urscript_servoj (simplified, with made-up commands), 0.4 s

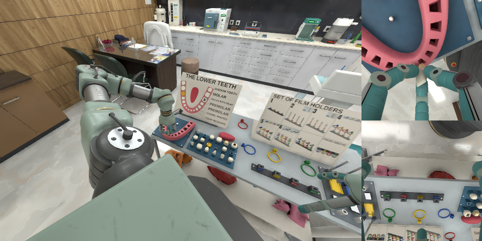R joints 92 33 -81 114 -126 121 130, 436 -120 256, 0 0 -100, 0 100 0, 142, tips 0 -82 147, 71 41 147, -71 41 147. L joints 63 94 -90 121 -125 78 -54, 278 487 74, 0 0 -100, 47 -88 0, 10, tips 0 12 147, 11 -6 147, -12 -7 146. Torso joints 451. Base. Head 54 46. Camera 71 68 646, 40 56 -72, 81 -58 0
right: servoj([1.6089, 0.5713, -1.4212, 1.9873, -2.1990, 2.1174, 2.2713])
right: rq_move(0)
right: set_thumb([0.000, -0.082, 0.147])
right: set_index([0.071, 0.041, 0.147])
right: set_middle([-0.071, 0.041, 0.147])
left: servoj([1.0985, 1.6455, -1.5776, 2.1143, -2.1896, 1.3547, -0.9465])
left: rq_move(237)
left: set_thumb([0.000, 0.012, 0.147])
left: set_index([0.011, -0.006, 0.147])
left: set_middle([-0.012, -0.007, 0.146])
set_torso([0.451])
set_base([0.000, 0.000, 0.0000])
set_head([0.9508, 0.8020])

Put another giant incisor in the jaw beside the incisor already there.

left: servoj([1.0646, 1.6069, -1.6026, 2.1305, -2.3021, 1.3429, -0.8359])
left: rq_move(255)
left: set_thumb([0.000, 0.004, 0.142])
left: set_index([0.002, -0.001, 0.142])
left: set_middle([-0.003, -0.001, 0.141])
set_base([0.000, 0.000, -0.0003])
